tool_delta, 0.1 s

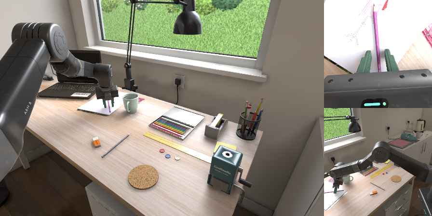R -297 454 911, -11 94 32, 95 0 32, 30. Camera 1216, 0 46 89, 100 -1 0

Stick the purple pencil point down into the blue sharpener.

R500500501500500500490
